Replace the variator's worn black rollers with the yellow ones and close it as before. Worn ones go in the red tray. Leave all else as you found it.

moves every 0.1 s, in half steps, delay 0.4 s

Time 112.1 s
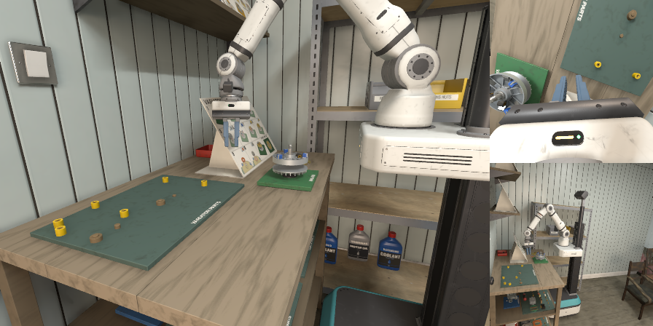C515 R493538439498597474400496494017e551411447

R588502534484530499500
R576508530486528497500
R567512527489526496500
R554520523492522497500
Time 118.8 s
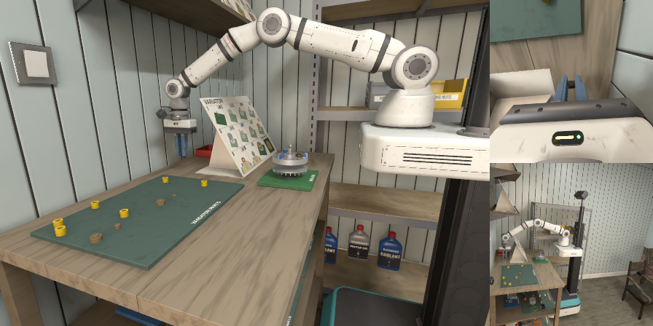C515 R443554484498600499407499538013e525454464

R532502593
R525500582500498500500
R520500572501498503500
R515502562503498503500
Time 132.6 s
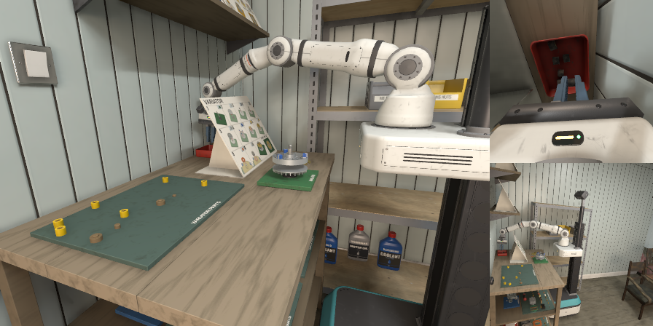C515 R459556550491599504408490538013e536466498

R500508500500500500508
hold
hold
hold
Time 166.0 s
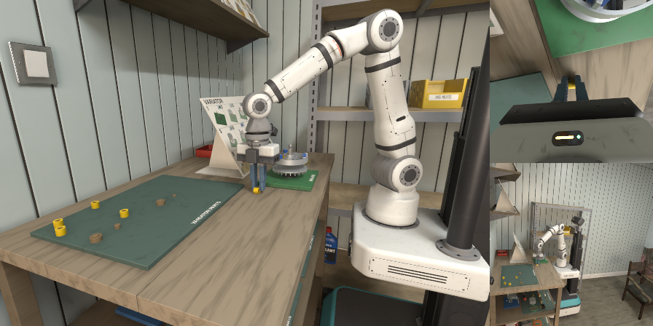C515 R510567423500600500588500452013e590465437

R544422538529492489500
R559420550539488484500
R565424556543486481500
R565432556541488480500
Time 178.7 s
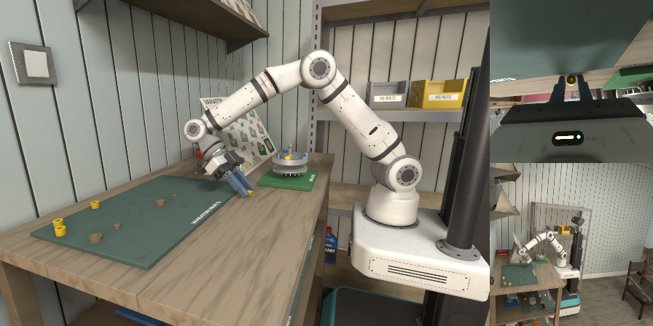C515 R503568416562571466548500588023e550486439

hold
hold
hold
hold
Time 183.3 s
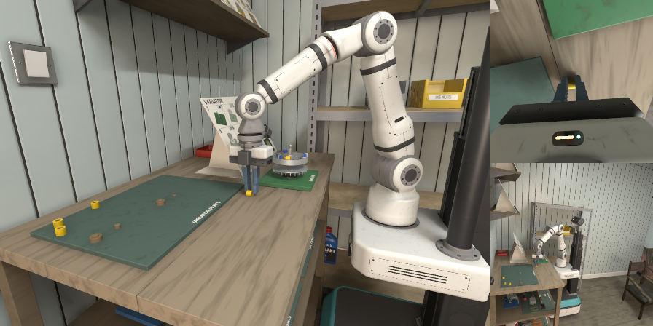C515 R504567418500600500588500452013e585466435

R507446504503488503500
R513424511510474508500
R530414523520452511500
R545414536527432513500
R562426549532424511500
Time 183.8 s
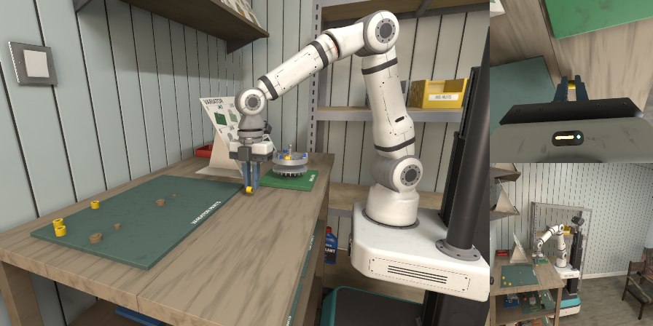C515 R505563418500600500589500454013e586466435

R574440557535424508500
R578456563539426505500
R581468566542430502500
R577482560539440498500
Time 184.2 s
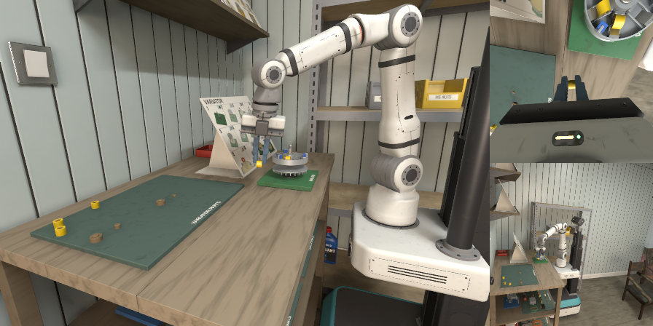C515 R512545424488598514599513493013e602462438

R569492553533452496500
R552510541522470497500
R533524526511486498500
R514528513
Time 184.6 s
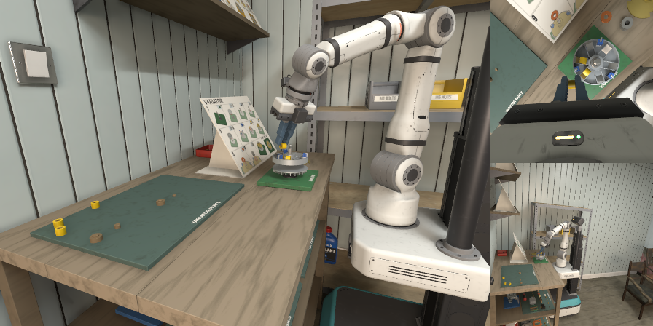C515 R530536438473591531587509548013e628461445

R505522504
R500512500
hold
hold
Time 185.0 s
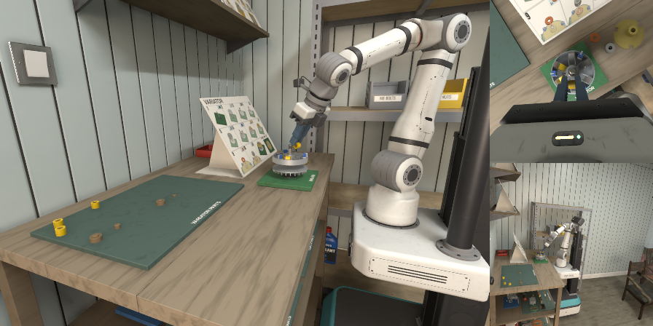C515 R539539445467587538576500565013e643465450

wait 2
R500512500
R500524500
R500526500
R500522500
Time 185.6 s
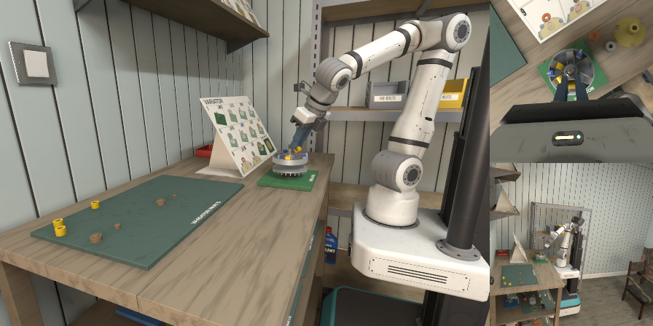C515 R539541446468587538576500565013e643464449

R500516500
R500510500
hold
hold
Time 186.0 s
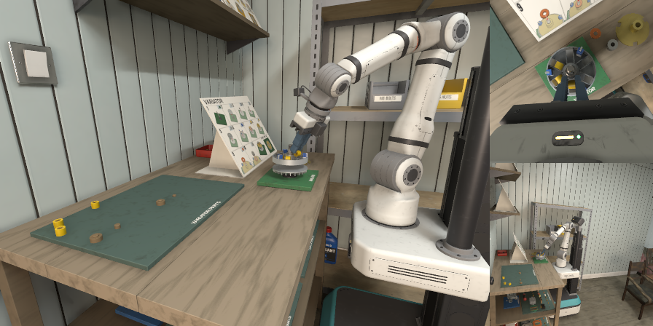C515 R539545446468587538576500565013e642464449

hold
R500500500500500500504
hold
hold
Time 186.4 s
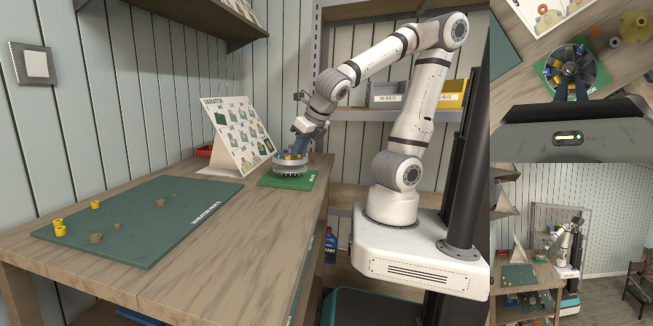C515 R540548446468587538576500565013e641464449

hold
hold
hold
R500488500
R498474499
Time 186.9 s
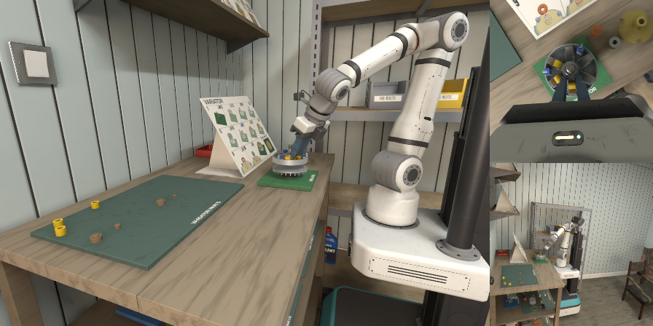C515 R539548446468587538576500565017e641464449

R493460496
R483452488500498500512
R459456471501496503500
R435464455501494503500
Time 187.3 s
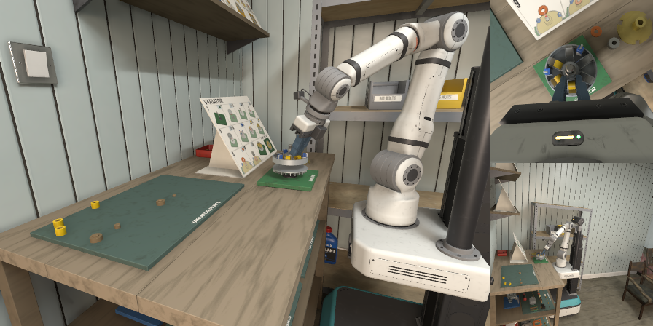C515 R540546446468587538576500565017e641464449

R415480439501492504500
R404494429502488507500
R400506428501484509500
R400512428502482511500
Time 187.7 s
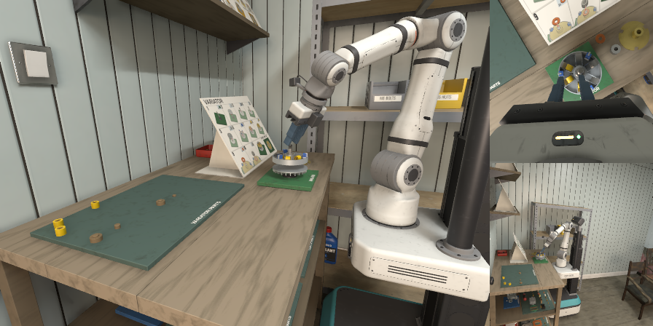C515 R535538443466586538575500566028e639463449

R399514430502480511500
R399516432504480512500
R394516438504482512500
R392516444504482512500
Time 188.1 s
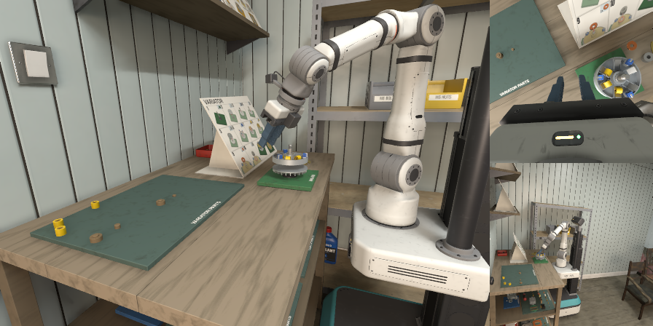C515 R513536426459584535568503573029e620461443

R388518449504480512500
R387518455506480513500
R382516462506482513500
R380516467506482515500
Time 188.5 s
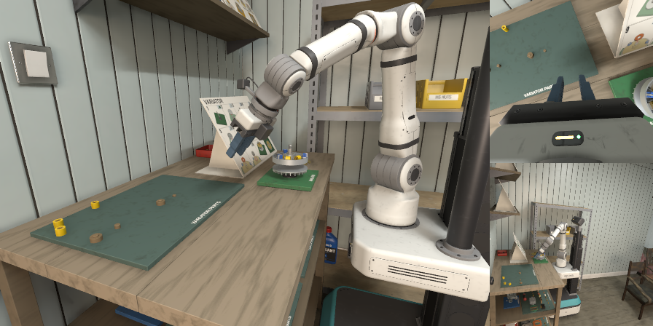C515 R490539412448579532557505582029e602462434

R379516476507482515500
R379514482508482513500
R378516486508484513500
R377516490508484513500
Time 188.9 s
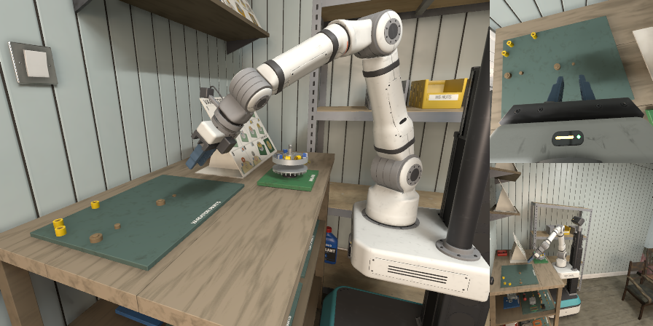C515 R465542403437573527545505589029e583468425

R376518491508486513500
R380520493508488513500
R388526493505490510500
R400530495504492508500
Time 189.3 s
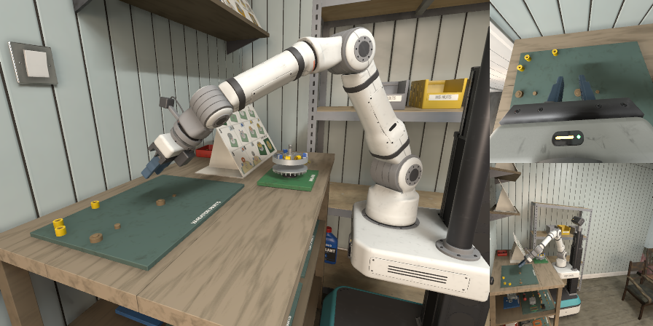C515 R439546399428565524534503594029e565478419

R425536498
R450540498501498503500
R475532500
R491522501
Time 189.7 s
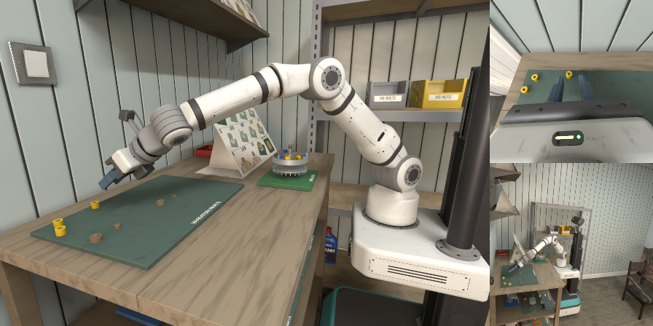C515 R415551397422559521526501597029e547494416

hold
R502504501
hold
hold
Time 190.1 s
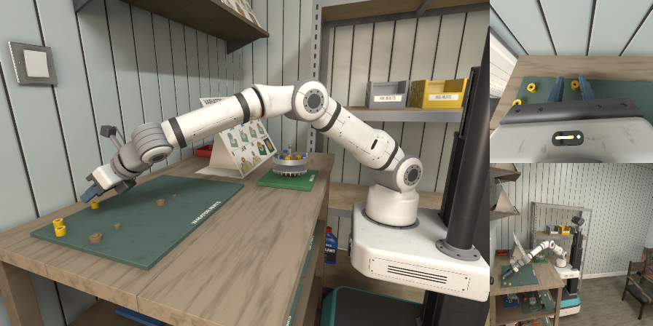C515 R405559396421558520525500597029e538506414

R500498500
hold
hold
hold
R500502506
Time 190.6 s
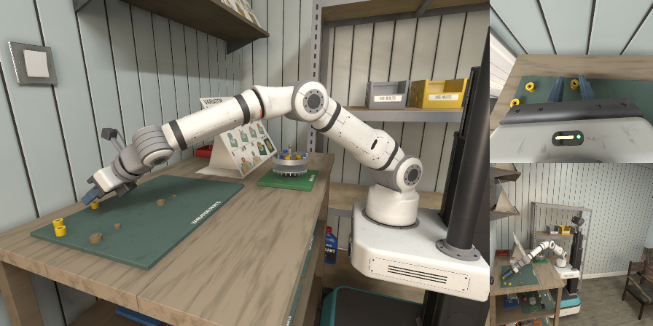C515 R405560396421558520525500597029e537506414

R499508510
R499516508
R501524504
R501522503
R500514500
R500506500
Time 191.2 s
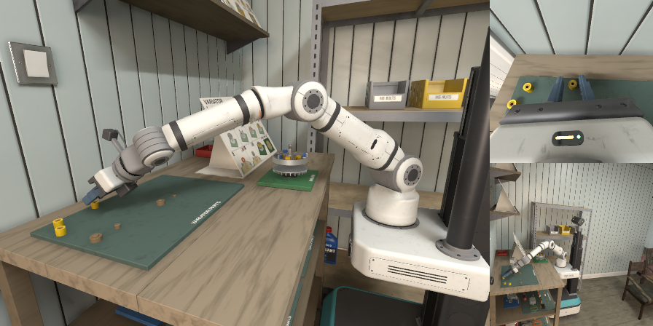C515 R405561398421558520525500597029e537506414

R500506500500500500485
hold
hold
hold
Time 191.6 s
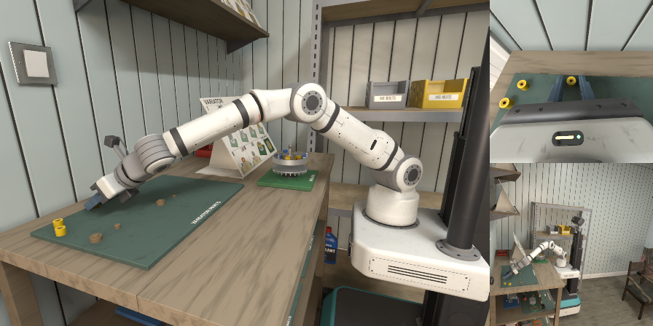C515 R405564398421557520524500597029e537507414

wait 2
R500496500
R500484500
R502466501
R510456501497500497500
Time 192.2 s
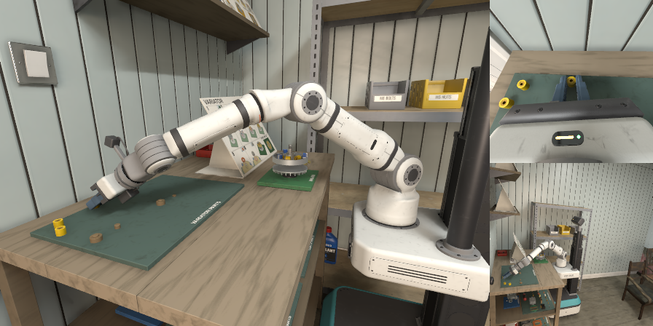C515 R405564398420557520524500597017e537507414

R533454507489502490500
R557456513477506481500
R574466519466510469500
R582482520457514458500
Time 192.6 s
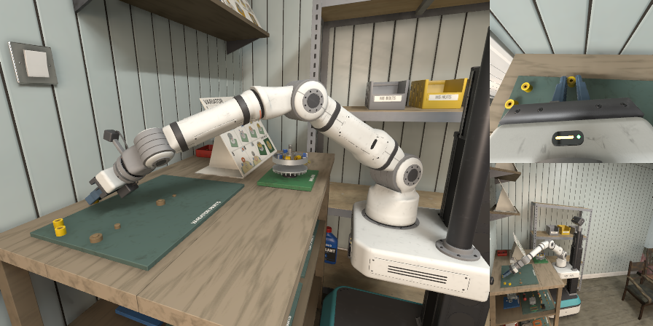C515 R406560398421558520525500597017e537506415

R592494521450518449500
R600500522448520442500
R605506521449522438500
R605508521451526434500
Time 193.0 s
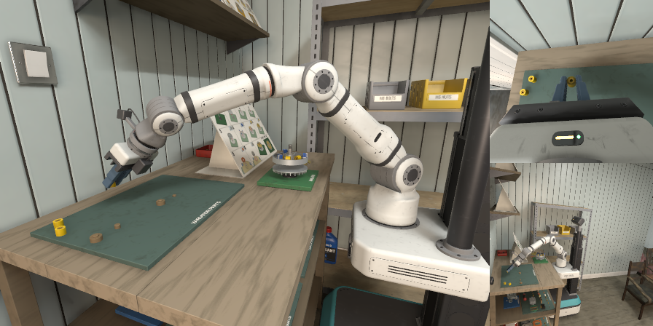C515 R418552401433573511531514594017e544495419

R604510523454526431500
R604514525459526429500
R604520523463526428500
R600522522469522430500
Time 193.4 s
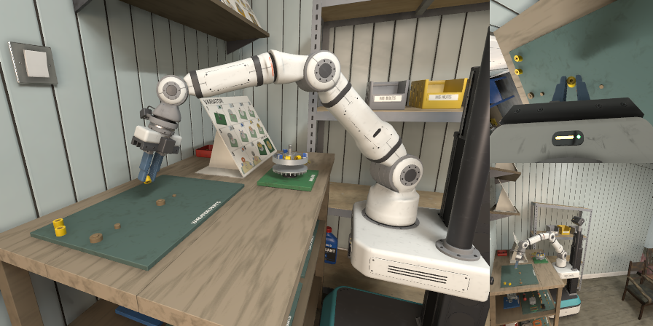C515 R440552406469594487555529578017e549488428

R588526522478516446500
R572532518488510462500
R551534511494506479500
R525534507497502490500
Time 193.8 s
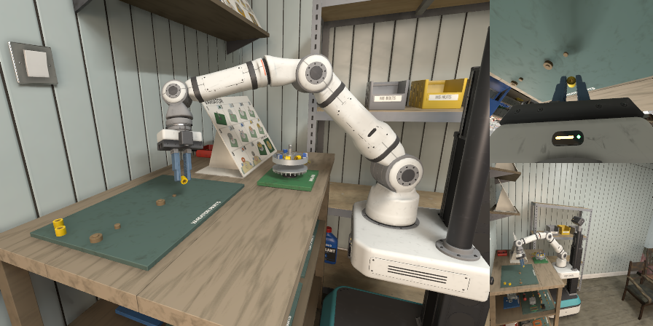C515 R462555411511591460580515558017e547489437

R509528503
R504520501
R502512501
hold
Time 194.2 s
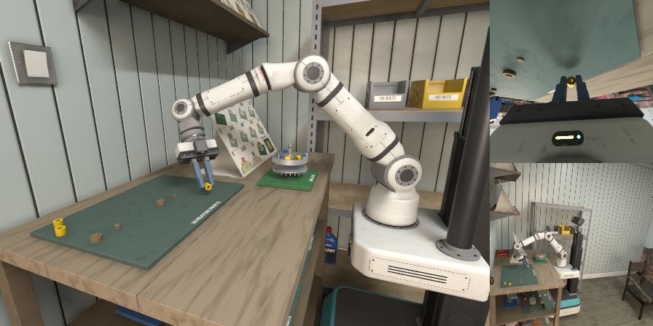C515 R475562414529582451586501551017e547489442

hold
R500504500502500501507
hold
hold
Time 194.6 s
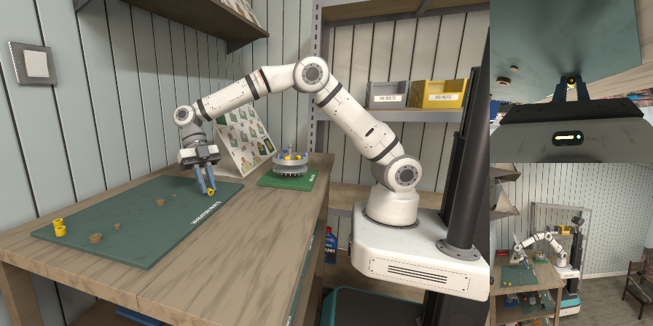C515 R476565414529582450586500552017e547489442

hold
hold
hold
hold
hold
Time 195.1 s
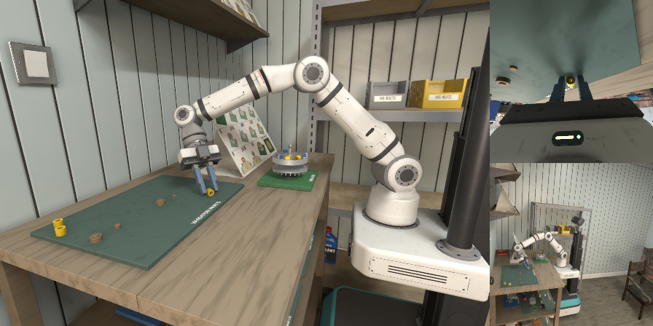C515 R476565414529582451586500552024e547489442

hold
hold
hold
R498492499
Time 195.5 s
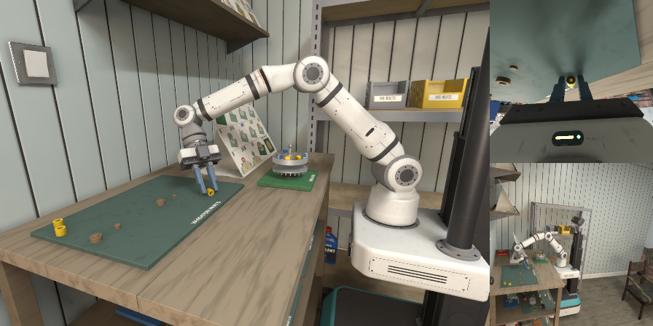C515 R476565414529582451586500552024e547489442

R498480499503504499500
R501476498513520494500
R503482499527536488500
R501486498537552485500
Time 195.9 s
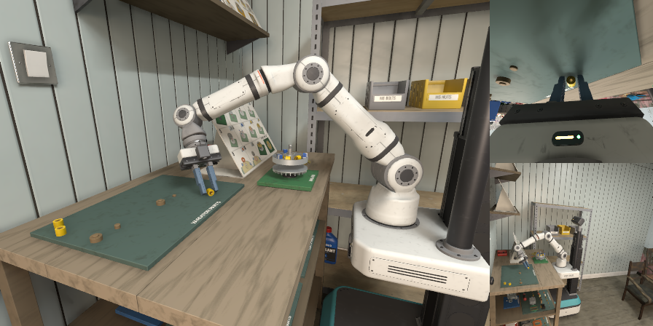C515 R476565414529582451586500552024e547489442

R500488500543564485500
R502488501542572487500
R504490501541574491500
R505492504540576495500
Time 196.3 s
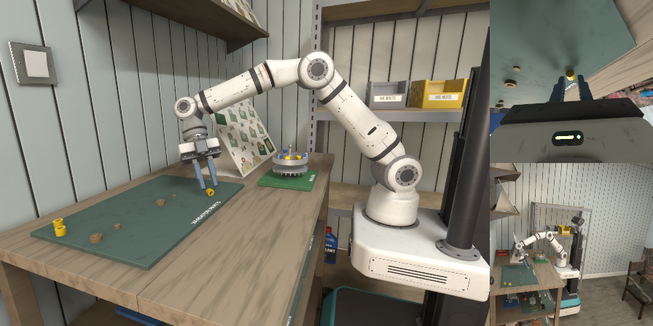C515 R476561414526587457594489534024e550487441

R508496503537576498500
R508500503534574501500
R508504503530570504500
R506506502523558506500
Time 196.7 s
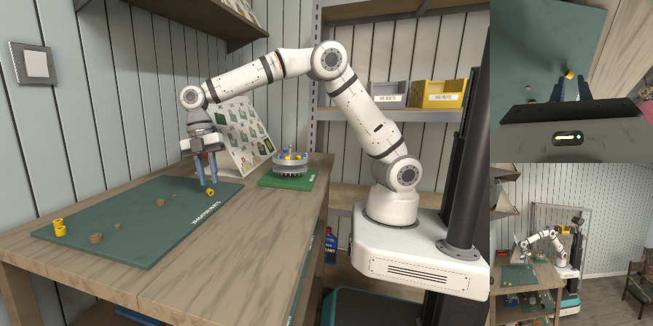C515 R476559414515596475595479476024e556481437

R506506502517546506500
R503506503511532506500
R504506501507518504500
R502504501504508501500
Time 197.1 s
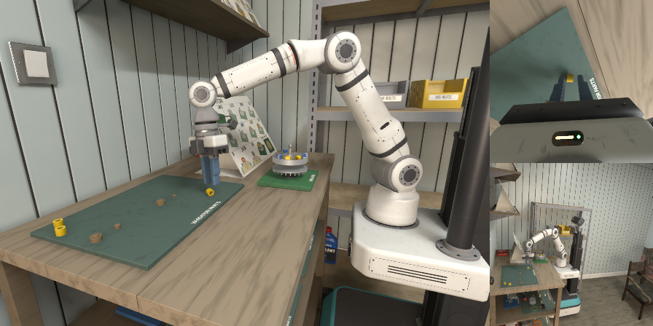C515 R478559415504600493568492427024e563477433

hold
hold
hold
hold
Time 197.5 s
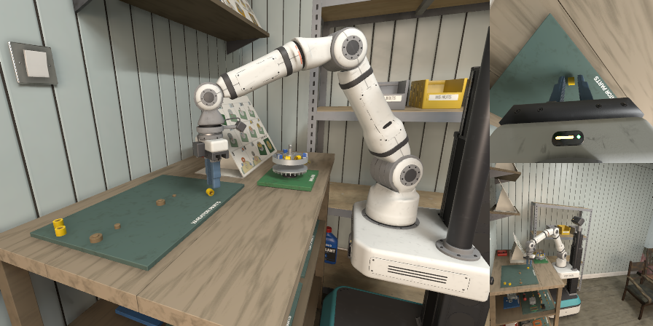C515 R479561415500600500552500415024e566475432

R500510500500498500500
R499518502500496500500
R499518502
R499512502
R500506500
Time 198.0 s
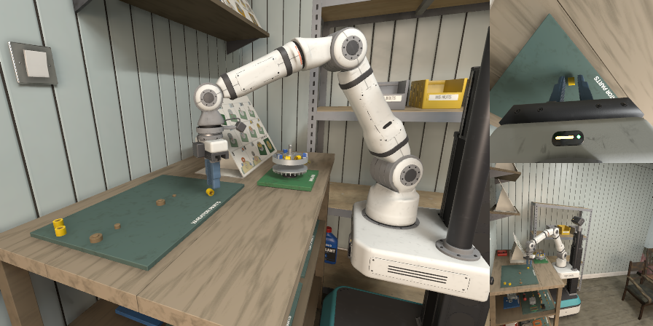C515 R479561415500600500552500414024e566475431

hold
hold
R500498500500500500488
hold
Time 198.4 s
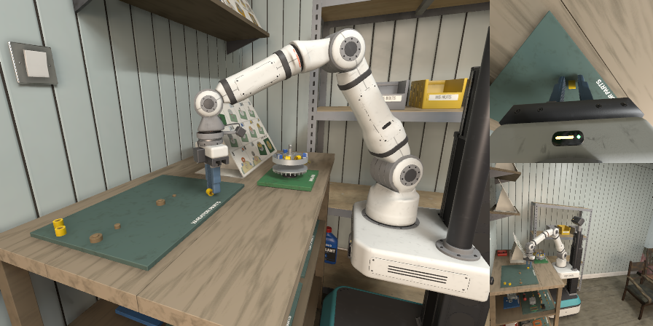C515 R478564415500600500553500415024e564476431

hold
R500500500
hold
hold
R500488500
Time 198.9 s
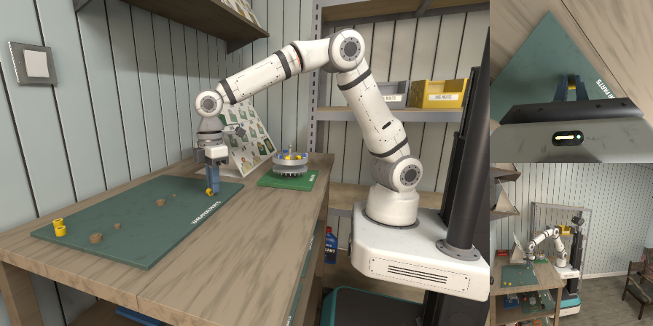C515 R478564415500600500553500415014e564476431

R504474501
R516452510496508499500
R531436521494520494500
R554432540489544488500
R573438552487564481500
R587446561486574474500
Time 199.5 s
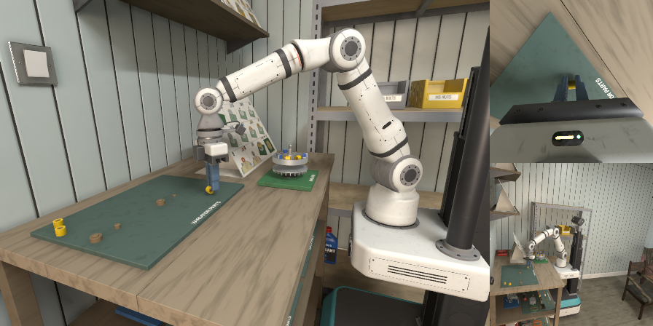C515 R479562415500600500553500415013e565476432

R591454563487576470500
R592462565490576467500
R594466566493576464500
R596472567495574458500
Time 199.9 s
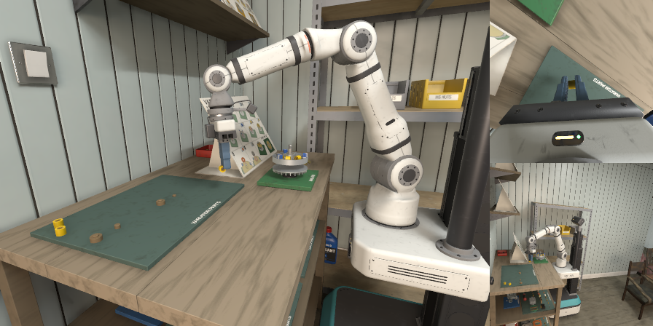C515 R490548423507599492525490404013e575470437

R594476566498570457500
R585486561500556464500
R575496553501542471500
R557510538502524482500
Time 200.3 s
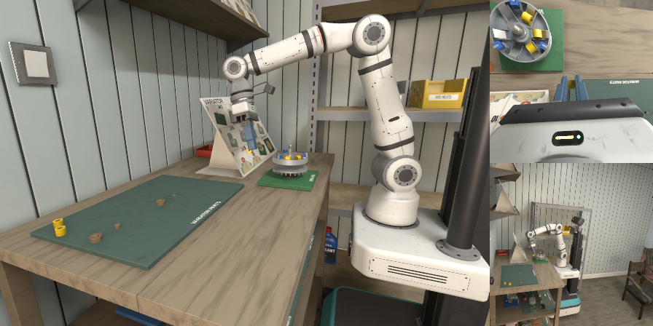C515 R509540437520595475466483408013e588465444

R537520527501510490500
R519524513
R506522506
R502514501
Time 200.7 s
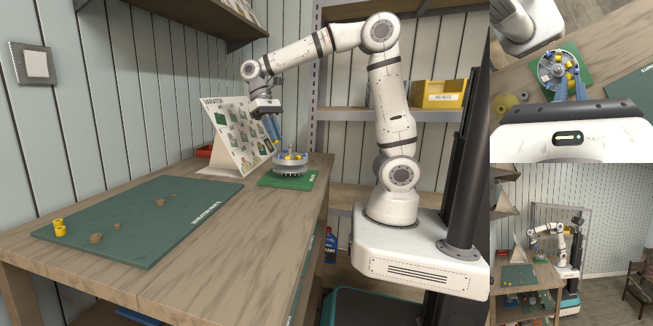C515 R528536450531588463427496431013e596463447

R500504500
hold
hold
hold
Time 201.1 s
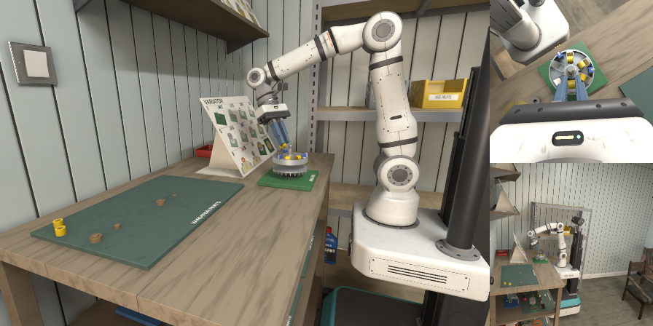C515 R533541453533586462424500435013e597463448

R500512500
R500526500
R500528500
R501520498
